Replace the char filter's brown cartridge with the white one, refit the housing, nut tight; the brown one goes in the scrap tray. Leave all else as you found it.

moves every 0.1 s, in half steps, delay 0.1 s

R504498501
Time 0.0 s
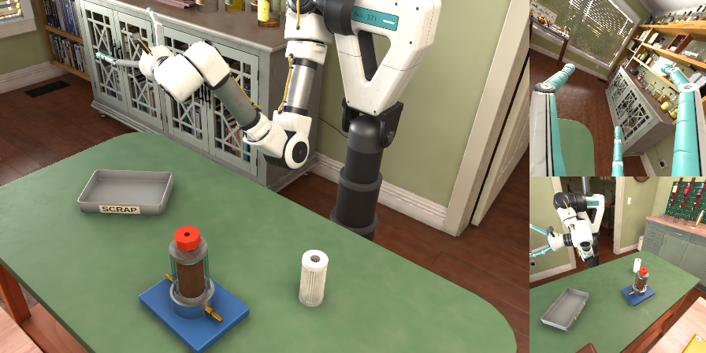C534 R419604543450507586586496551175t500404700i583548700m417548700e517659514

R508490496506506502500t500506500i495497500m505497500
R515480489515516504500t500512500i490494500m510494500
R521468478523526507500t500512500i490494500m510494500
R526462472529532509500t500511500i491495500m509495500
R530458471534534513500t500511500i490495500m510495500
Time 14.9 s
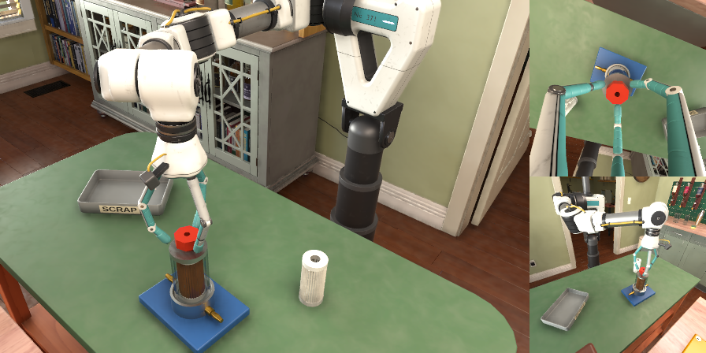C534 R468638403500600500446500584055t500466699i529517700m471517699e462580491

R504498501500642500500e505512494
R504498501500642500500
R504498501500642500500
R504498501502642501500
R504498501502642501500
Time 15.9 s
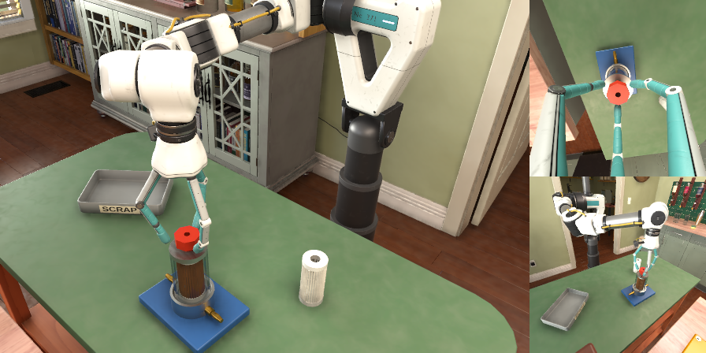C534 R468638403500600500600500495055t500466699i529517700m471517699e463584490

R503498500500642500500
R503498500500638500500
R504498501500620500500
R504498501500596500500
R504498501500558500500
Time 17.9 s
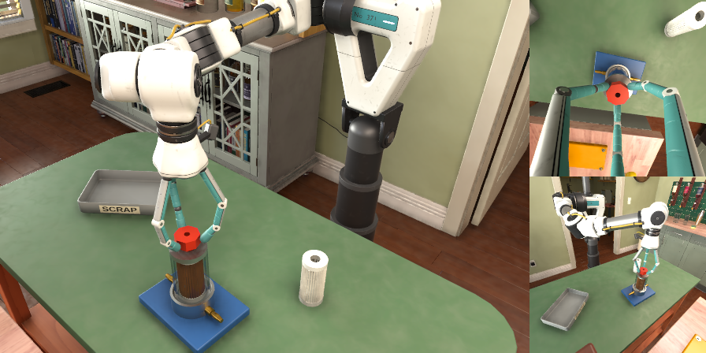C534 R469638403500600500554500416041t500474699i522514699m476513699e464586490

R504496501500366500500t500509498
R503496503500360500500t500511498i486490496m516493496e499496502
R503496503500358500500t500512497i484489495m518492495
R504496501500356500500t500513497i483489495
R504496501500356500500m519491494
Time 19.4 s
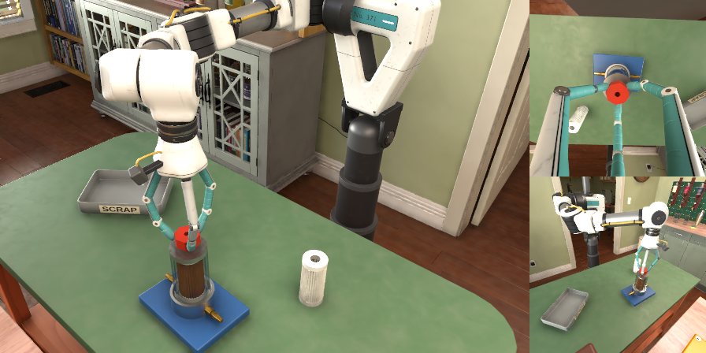C534 R469638403500600500453500588038t500475699i522512699m478513699e462579491

R504496501501358498500
R506496502501356498500t500512497i484490495m515492496
R506496502500356500500t500513497i482489494m516490495
R506496502500356500500
R505496504500358500500
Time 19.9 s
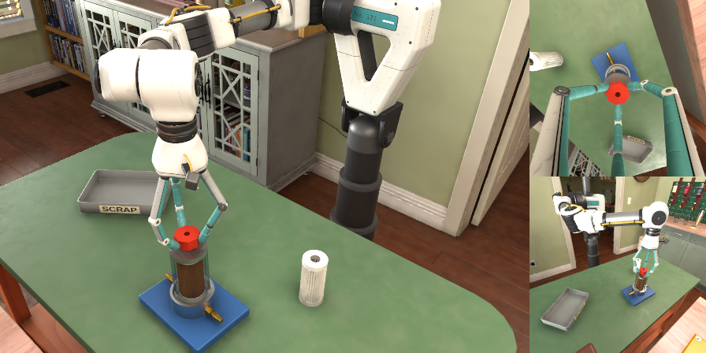C534 R469637403500600500400500493038t500475699i522513699m478513699e462578491

R503496503500358500500
R503498503500360500500
R503496503500378500500
R503496503502402501500
R503498503502440501500
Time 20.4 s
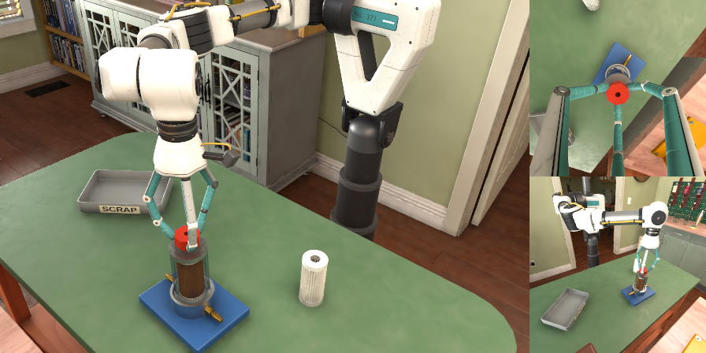C534 R469637403500600500447500415038t500475699i522513699m478513699e461577492

hold
hold
R503496503500498500500
hold
hold
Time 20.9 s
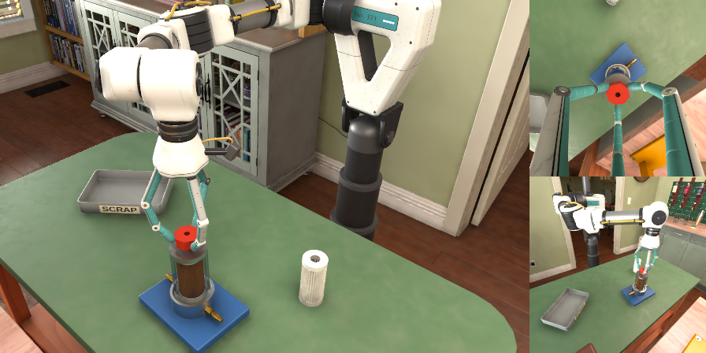C534 R469637403500600500459500409038t500475699i522513699m478513699e461576492

R503498503500502500500t500509498i487491496m513492496
R503498503500504500500t500503499i496497499m504497499
R503498503500508500500t500499500i501500500m499500500
R504498501500516500500t500499500i501501500m499500500
R504498501500536500500t500498500i501501500m498500500
R504498501500562500500t500497500i501501500m498500500
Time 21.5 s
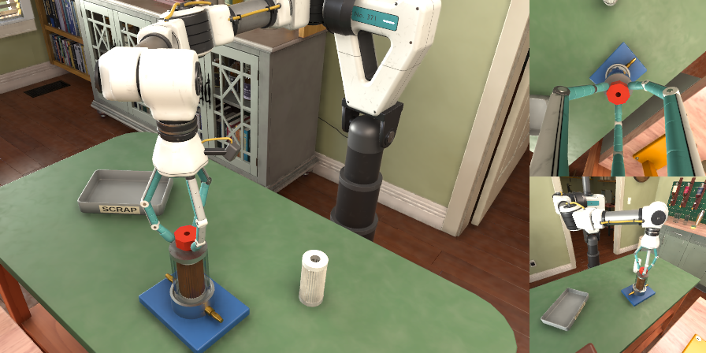C534 R469637403500600500451500413043t500474699i524515700m476515700e461576492

R504498501500594500500t500494500i504503500m494502500
R504498501500618500500i505502500m494502500e504508495
R503496500500634500500t500496501m496501500
R503498500500640500500m499500500
R503498500500642500500
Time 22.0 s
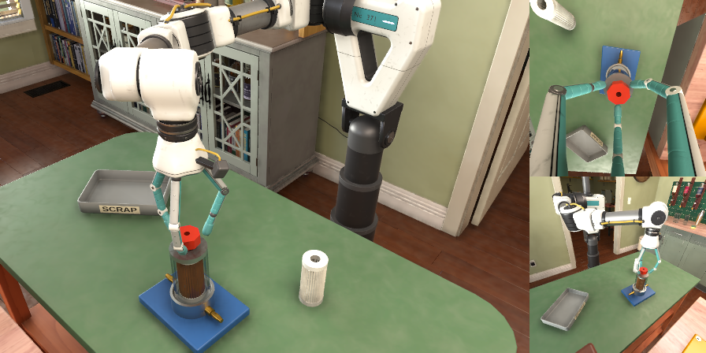C534 R469637403500600500403500477055t500467700i529517700m470517700e462577491

R504498501500642500500e504510495
R504498501500642500500
R504498501500644500500
R503498500502644501500
R503498500502642501500
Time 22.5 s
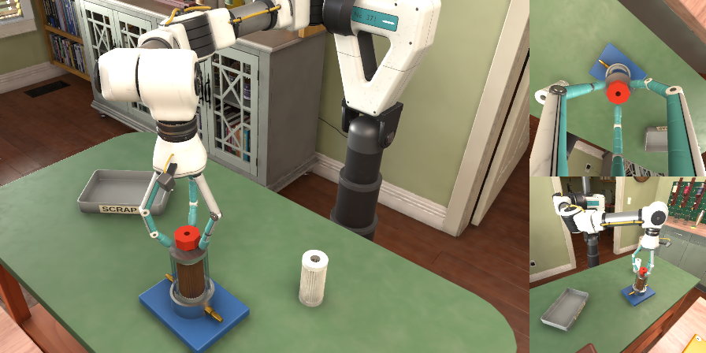C534 R469637403500600500431500573055t500466700i529517700m470517700e462579491

R503498500500642500500
R504498501499642502500e503514497
R504496501499642502500
R504498501502642501500
R503498500500642500500
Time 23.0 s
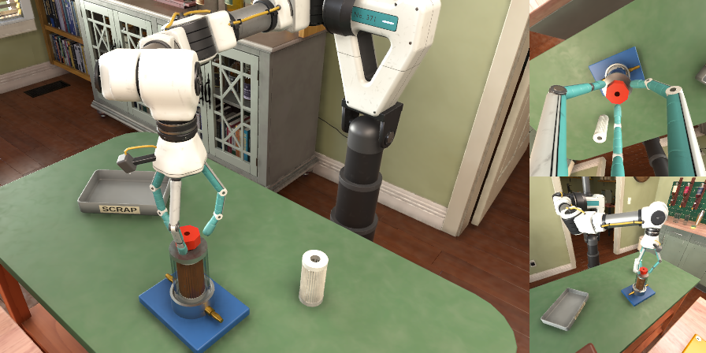C534 R469637403500600500518500598055t500466700i529517700m470517700e462581491

R503498500500644500500
R504498501499644502500
R504496501500644500500
R504498501500642500500
R503498500500642500500e508516494
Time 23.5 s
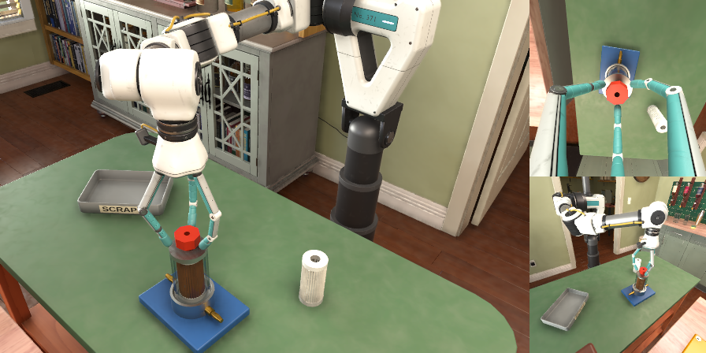C534 R469637403500600500597500524055t500466700i529517700m470517700e463583491

R503498500502642501500
R504498501502642501500
R504498501500642500500
R504498501500640500500
R502498501500622500500
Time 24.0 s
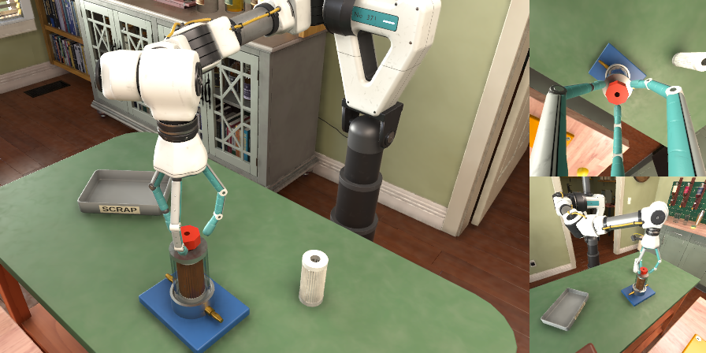C534 R469637403500600500577500436055t500466700i529517700m470517700e464585490

R503498500500598500500
R503498500500560500500
R504498501500530500500
hold
hold
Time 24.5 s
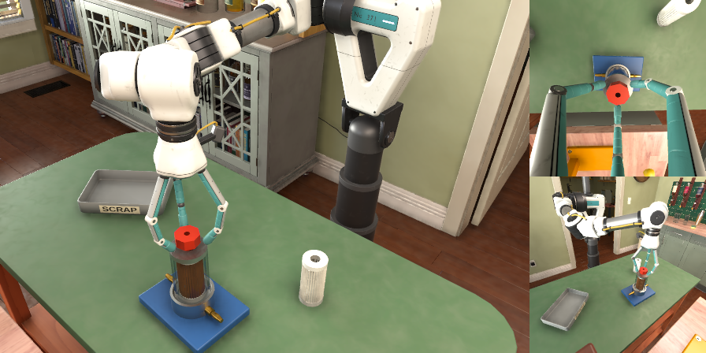C534 R469637403500600500531500405055t500466700i529517700m470517700e464587490

hold
hold
hold
R503498500
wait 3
Rt500505500i495497500m505498500
hold
R506498500t500505500i495497500m505497500
R506498500499498502500t500505500i495497500m504497500
R506498500499496502500t500505500i495497500m504497500
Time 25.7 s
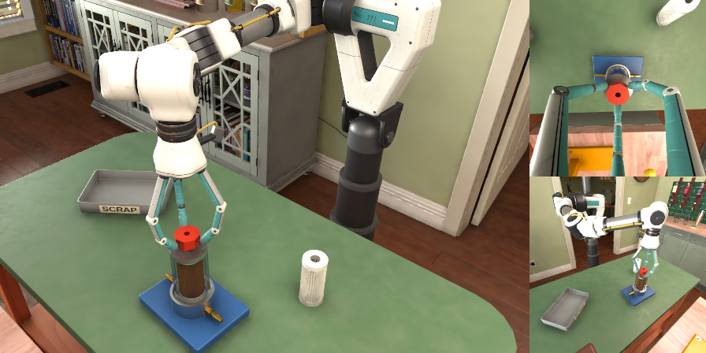C534 R469637403500600500532500405044t500472700i524514700m475515700e465587490

R504498501500488500500t500501500i495497500m501500500
R502498501500468500500t500505498i494496498m507497498
R503498500500440500500t500511497i488492496m514493496
R503498500500406500500
R503498500502380501500i488492496
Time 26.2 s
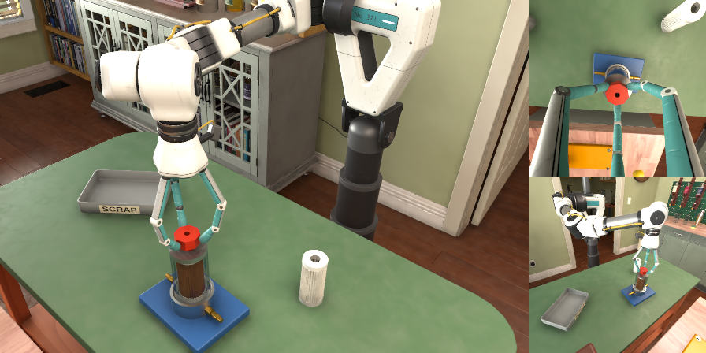C534 R469637403500600500552500415039t500474699i522513700m477513699e464586490

R503498500502366501500
R504498501500360500500
R504498501500358500500
R503498500500356500500e499496502
R506498500500356500500
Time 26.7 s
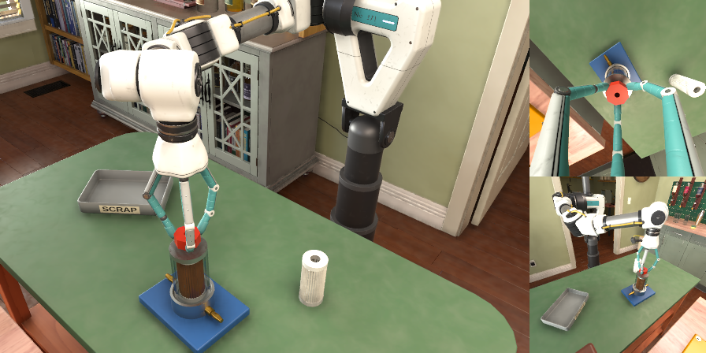C534 R469637403500600500600500495039t500475699i521513700m477513699e463583490

R506498500500358500500
R506498500500358500500
R506498500500358500500t500512497i487491495m513492496
R506498500500356500500t500510497i489492496m512493496
R506498500500356500500t500512497i487491495m513492496
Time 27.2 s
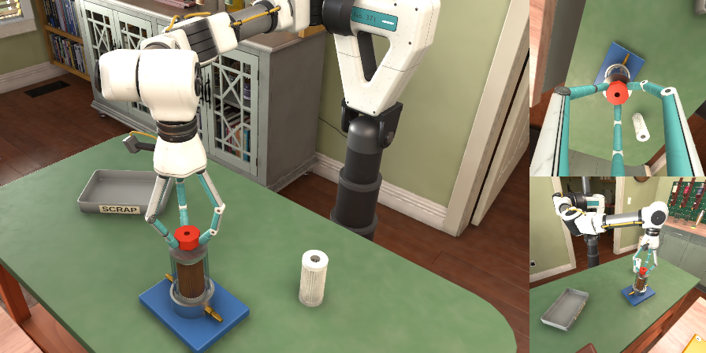C534 R469637403500600500554500584039t500474699i522513699m477513699e463581490

R506496500500356500500t500513497i484490495m515491496
R504496501500358500500t500514496i482489494m516490495
R506498502500358500500
R506498502500358500500
R506496502500356500500
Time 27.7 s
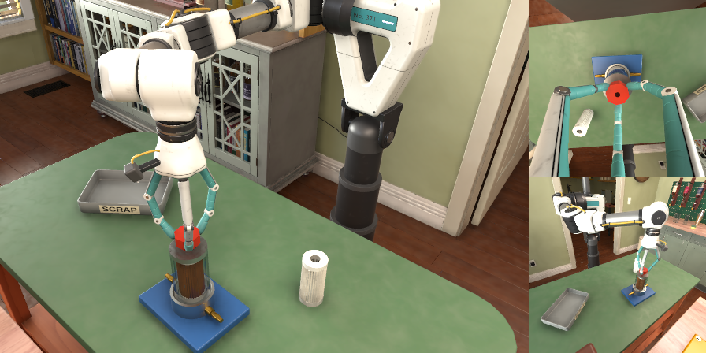C534 R469637403500600500455500589038t500475699i522513699m478513699e462579491

R506496502500356500500e500502500
R506496502500356500500
R506498502500358500500i482488494m515488495
R506496502502358501500
R504496501502358501500
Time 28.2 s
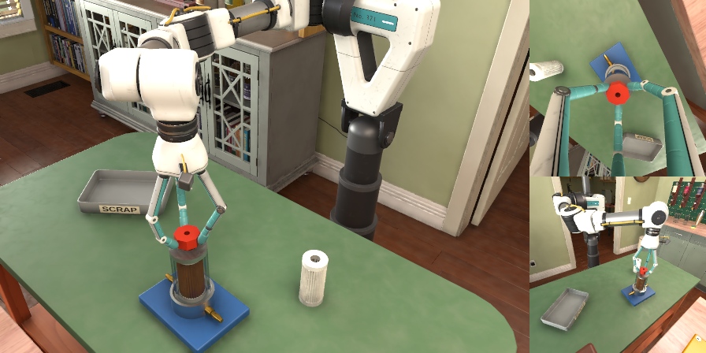C534 R469637403500600500400500506038t500475699i522513699m478514699e462578491

R504496501503356500500
R503498503501360498500
R503496503501376498500
R503496503500400500500
R503496503500436500500
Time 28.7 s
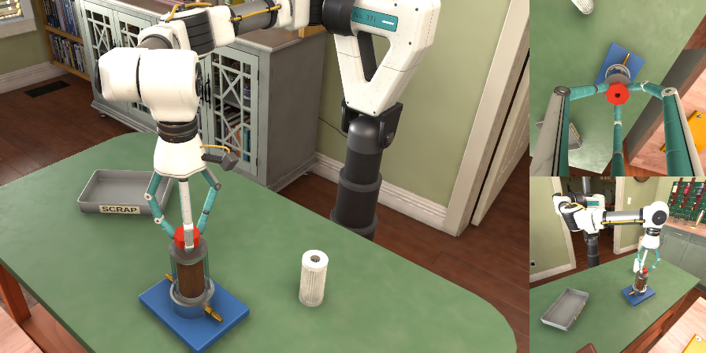C534 R469637403500600500440500420038t500475699i521513699m477513699e462576491

hold
Rt500513497i484487494m517489494
hold
hold
Rt500507498i491493497m508494497
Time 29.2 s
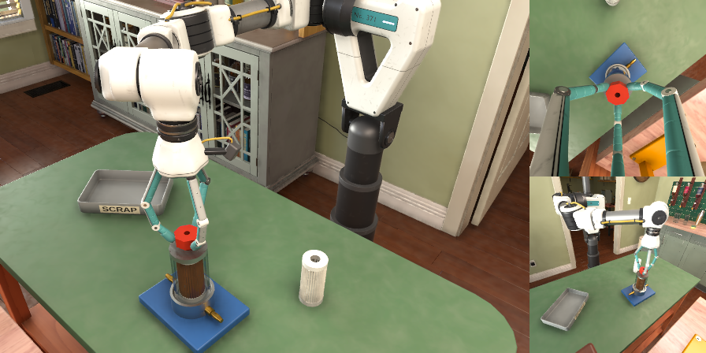C534 R469637403500600500458500409038t500475699i522513699m478513699e462576491

R503498503500502500500t500501500i500501500m499500500
R503498503500508500500t500499500i501501500
R503498503500516500500t500498500i501501500m499500500
R504498501500536500500t500498500i501500500m498500500
R504498501500560500500t500497500i502501500m497500500
R504498501500594500500t500494500i505503500m494502500
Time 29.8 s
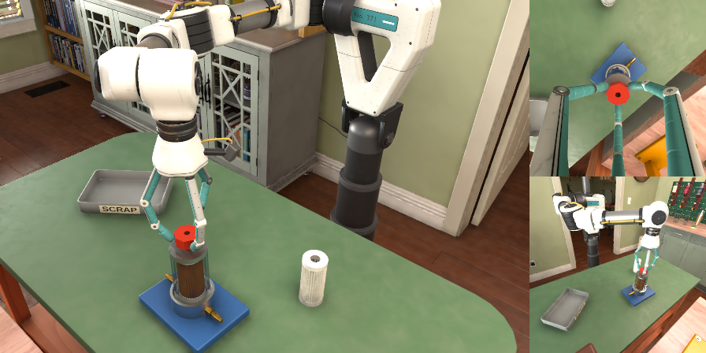C534 R469637403500600500447500415044t500473699i524515700m475515700e462576491

R504498501500618500500
R503498500500634500500
R503498500502640501500t500499500i501500500m499500500e507514495
R504498498502642501500m501500500
R506498500499644502500
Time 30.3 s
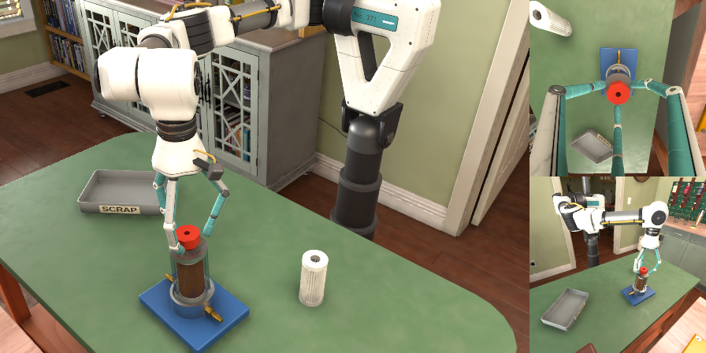C534 R469637403500600500401500488055t500467699i529517700m470517700e462578491

R504498501499644502500
R503498503499642502500
R503498503500642500500
R503498500500642500500
R504496498500642500500
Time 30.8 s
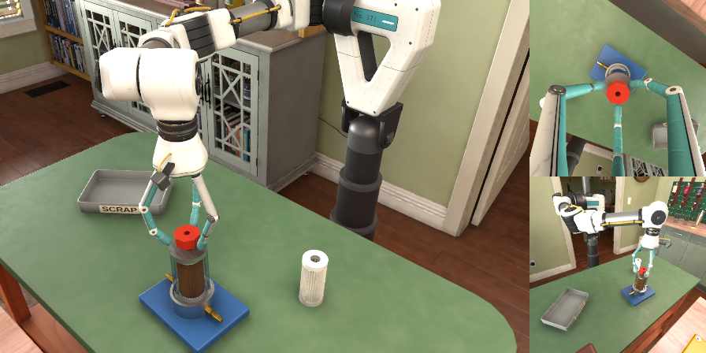C534 R469637403500600500440500580055t500467699i529517700m471517700e462580491

R504496498500642500500
R504498501500642500500
R504498501500644500500
R504498501502644501500e506514500
R504498501502642501500
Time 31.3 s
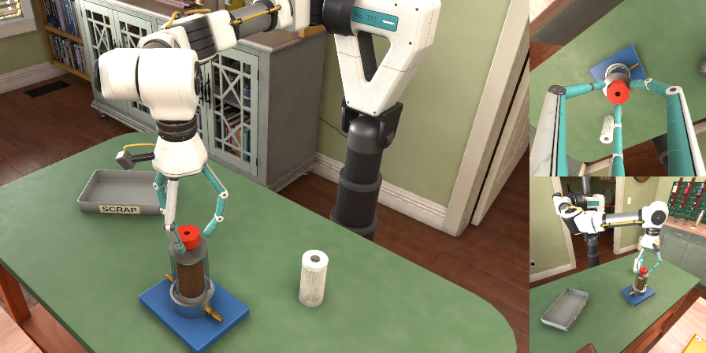C534 R469637403500600500538500592055t500467699i529517700m471517700e462581491

R504498501502642501500
R503498500499642502500
R503498500499642502500
R504498501500642500500
R504498501500642500500
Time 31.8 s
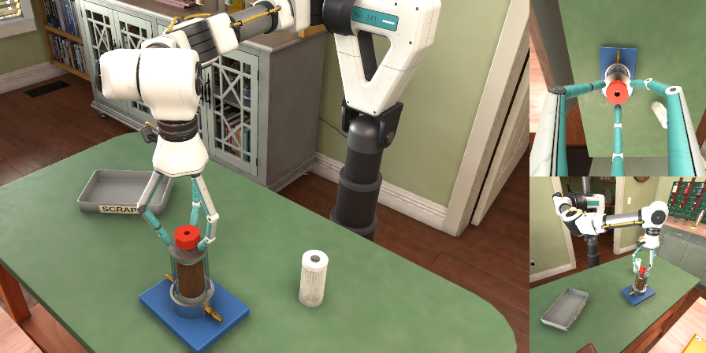C534 R469637403500600500599500514055t500467699i529517700m471517700e463583490

R504498501500644500500
R503498500500644500500e507514495
R503498500500640500500
R504498501500622500500
R504498501500598500500
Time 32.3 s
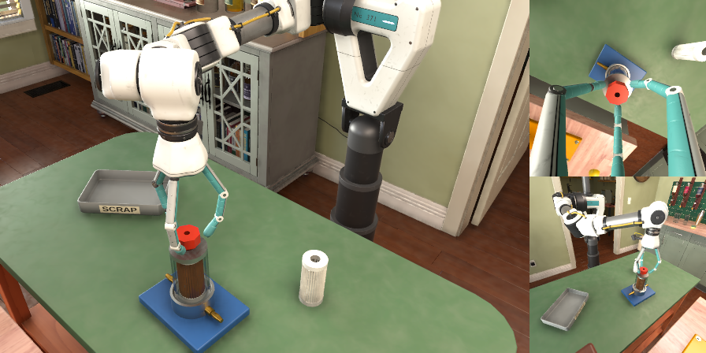C534 R469637403500600500562500422055t500467699i529517700m471517700e464586490

R504498501500562500500
hold
R503498500
hold
hold
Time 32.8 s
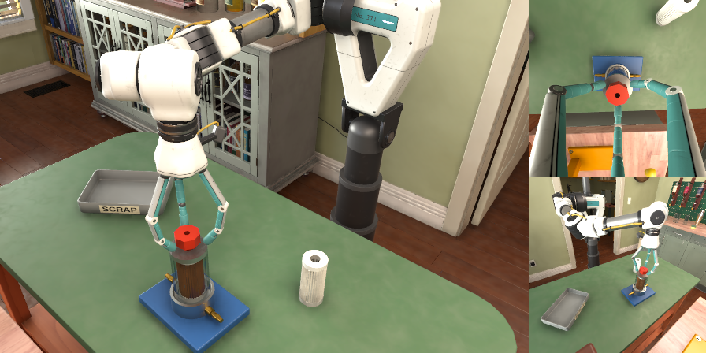C534 R469637403500600500531500405055t500467699i529517700m471517700e464586490

Rt500504501i495497500m504497500
R502498501
Rt500505500i495497500m504497500
R502498501500498500500t500506500i495497500m504498500
R502498501500496500500t500506500i495497500m504498500
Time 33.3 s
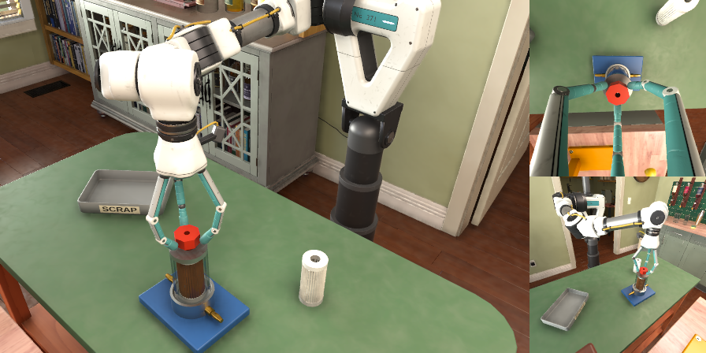C534 R469637403500600500531500405043t500473700i524514700m475514700e464586490

R503496500500490500500t500505500i499500500m501500500
R503498500500468500500t500504498i494496498m505497498
R503498500500440500500t500509497i487492496m512493496
R503498500499404502500t500514495i481488493m519490494
R504496501499380502500i482488494
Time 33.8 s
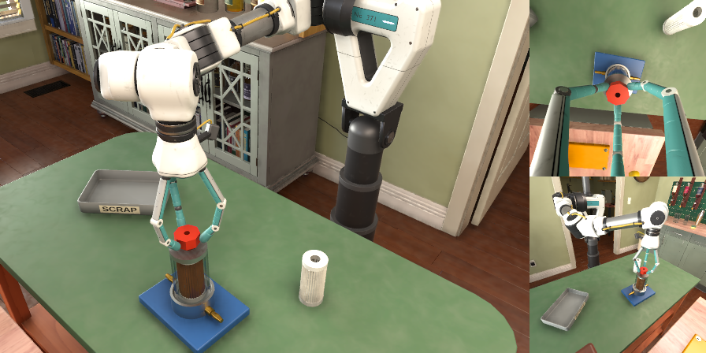C534 R469637403500600500558500418039t500475699i522514700m477513699e464585490

R504496501500364500500
R504496501502358501500
R504496501502358501500m517490495
R504496501500358500500e500494500
R504496501500358500500
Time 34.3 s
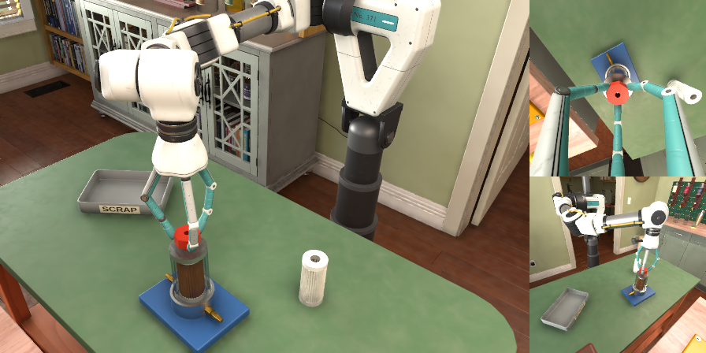C534 R469637403500600500600500495038t500475699i521514699m477513699e463583490

R504496501500356500500
R504496501500356500500
R504496501500356500500i484487494
R504496501500358500500
R504496501500358500500
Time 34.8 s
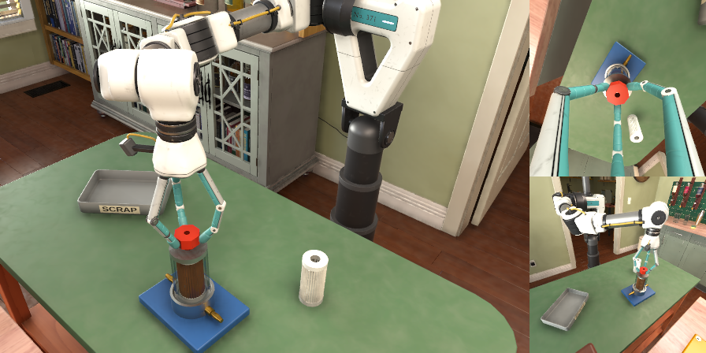C534 R469637403500600500545500589038t500475699i522513699m477513699e463581491

R504496501500358500500
R504496501500356500500
R504496501500356500500
R504496501500356500500
R504496501500358500500e501500498
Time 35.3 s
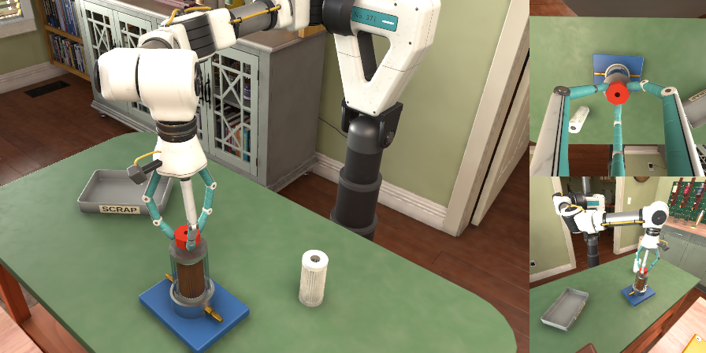C534 R468637403500600500446500584038t500475699i522512699m478513699e462578491

R504496501500358500500
R504496501500358500500
R504496501500358500500
R504496501500358500500
R503496503501356498500
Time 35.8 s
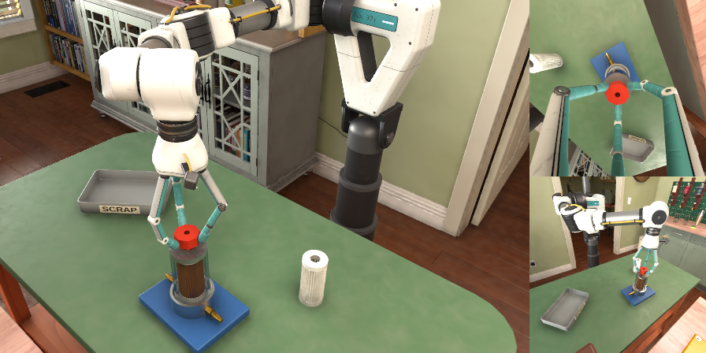C534 R469637403500600500400500496038t500475699i522513699m478513699e462578491

R503494503501356498500
R503494503501360498500
R503492503500376500500
R503490503500398500500
R503490503500436500500
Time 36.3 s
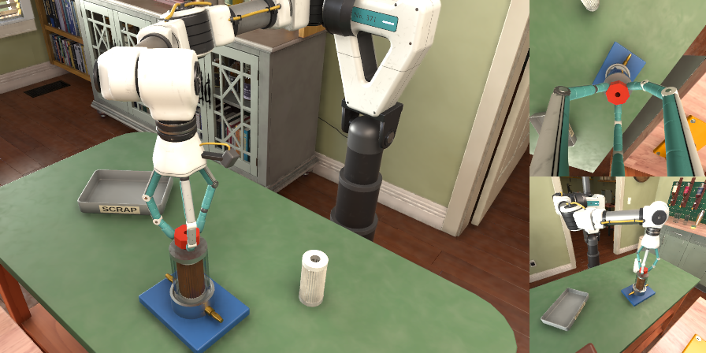C534 R469637403500600500446500416038t500475699i522513699m478513699e462576491

R504490501500468500500
hold
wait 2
R503492503t500510498i487491496m512492497
R503492503500502500500t500504499i495497499m504497499
R503492503500508500500t500499500i501500500m499500500
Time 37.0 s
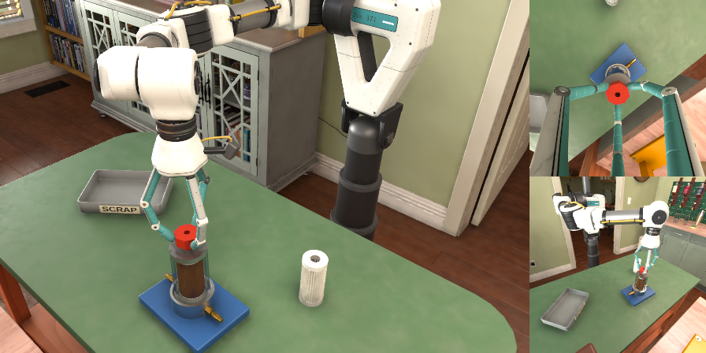C534 R469637403500600500458500409039t500474699i523513700m478513700e461576492

R503492503500518500500t500499500i501501500m499501500
R504494501500542500500t500498500i501501500m499501500
R504496501502572501500t500498500i501501500m498501500
R504500501502602501500t500495500i505503500m495502500
R504502501500624500500t500495500i505503499m495502499e503510497
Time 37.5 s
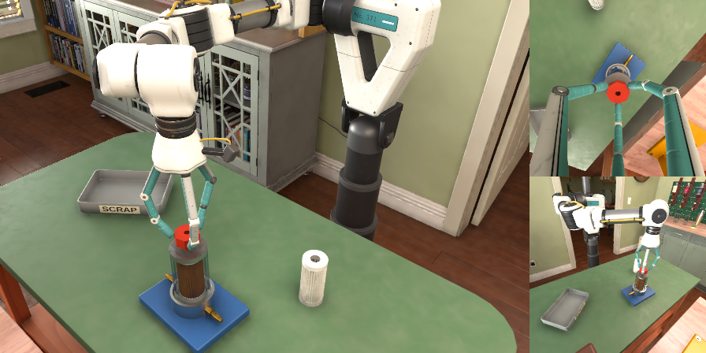C534 R469636403500600500428500430047t500470699i526515700m474516700e462576491

R503500500499636502500t500496500
R503500500500642500500m498500500
R503498500500642500500
R504500501500642500500e504512495
R504500501499642502500
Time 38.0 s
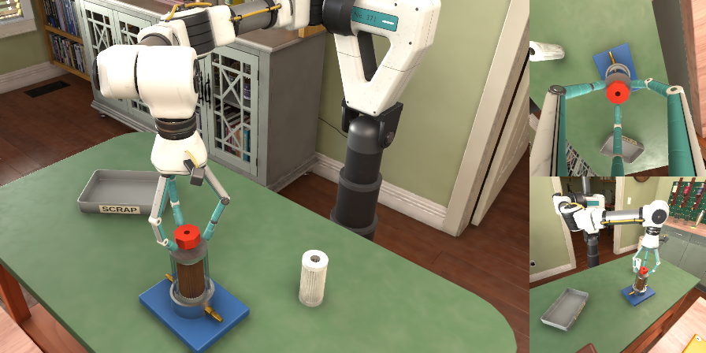C534 R469636403500600500403500524055t500466699i530517699m470517699e462577491

R504500501499642502500
R504498501500644500500
R504498501500644500500
R504498501500644500500
R503498500502640501500
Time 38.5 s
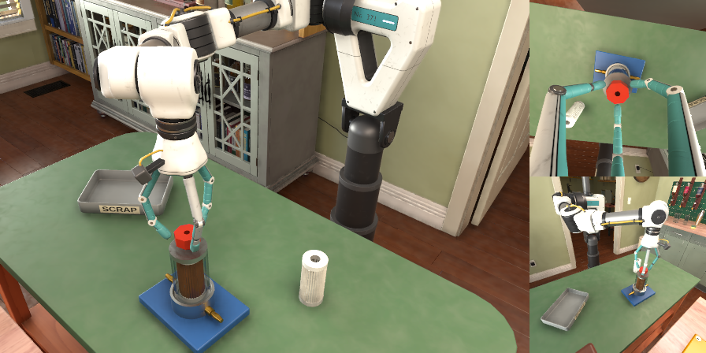C534 R469637403500600500472500596055t500466699i530517699m470517699e462579491

R503498500500628500500e505510494
R503498500500608500500
R504500501500572500500
hold
R504498501
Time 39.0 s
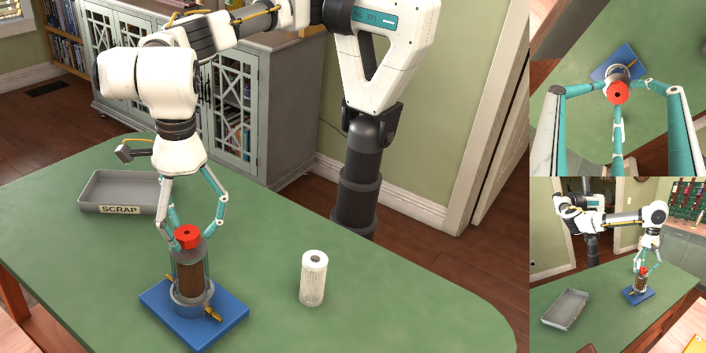C534 R469637403500600500541500591055t500466699i530517699m470517699e463581491

hold
hold
Rt500504500i496498500m504498500
hold
Rt500504500i496498500m504498500
R503498500500498500500t500504500i496498500m504498500
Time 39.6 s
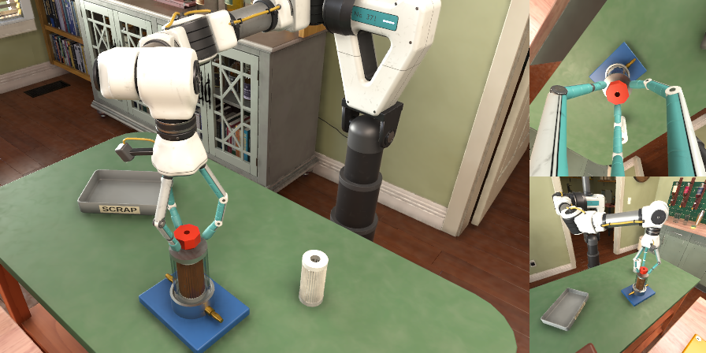C534 R469637403500600500542500591048t500470699i526515699m474515699e463581491

R503498500500496500500t500504500i496498500m504498500
R503498500499488502500t500504500i496498500m504498500
R504498501499460502500t500499500i501500500m501500500
R504498501500428500500t500504499i494496498m507496498
R504498501502396501500t500510497i488491496m513493496
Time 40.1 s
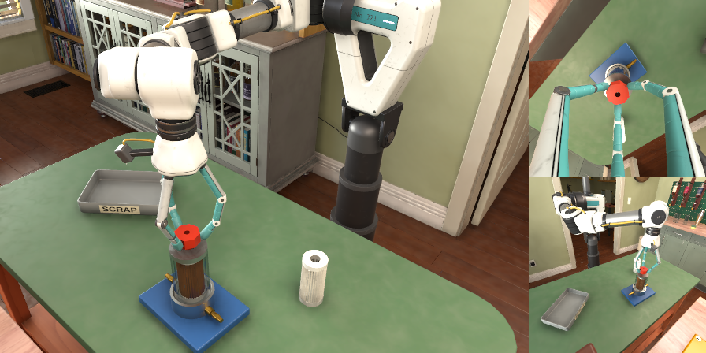C534 R469637403500600500530500595042t500473699i524515699m476513700e462580491

R503498500502376501500t500515496i483489494m518491494
R503496500500364500500i484489495
R503496500500358500500t500513497
R502496501500356500500
R504496501500356500500e501502498
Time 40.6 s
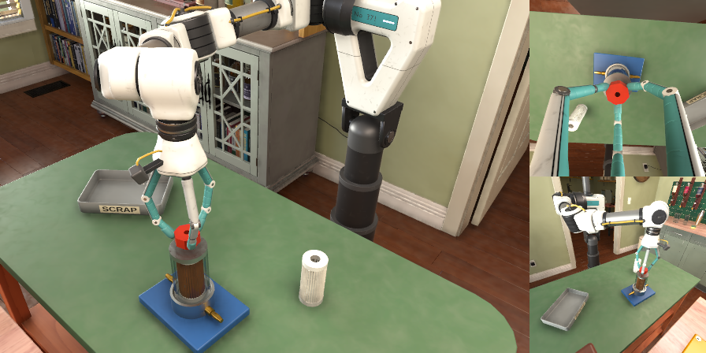C534 R468637403500600500442500581038t500475699i522514699m478513699e462578491

R503496503500358500500
R504496501500358500500
R503496503500358500500
R504496501500356500500
R503496503500356500500i485488495m516490495
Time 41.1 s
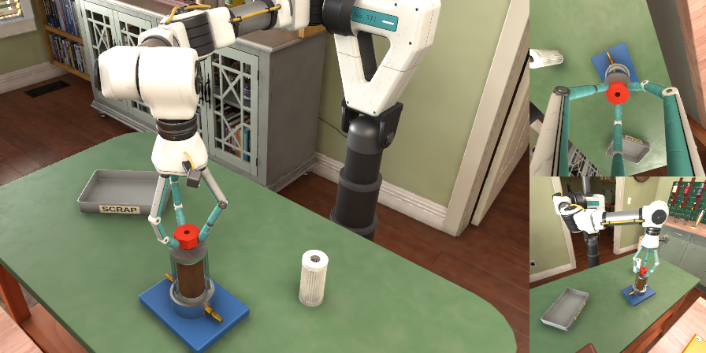C534 R469637403500600500400500491038t500475699i522514699m478513699e462578491

R504494501500360500500
R503492503502370501500
R504492501502388501500
R504492501502426501500
R503492503500462500500
